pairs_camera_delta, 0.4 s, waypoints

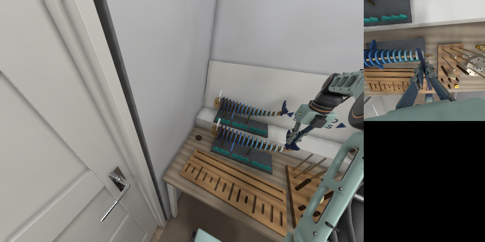R 527 94 605, -1 77 64, 96 19 -20, 7. Base. Camera 699, 0 -77 -64

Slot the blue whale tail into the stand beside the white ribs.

position x=+28 y=-7 z=+2 rotation rx=-0.1 ry=+8.3 rz=+6.4 grip=-7 | base forward=+0 left=+0 turn_left=+0.0
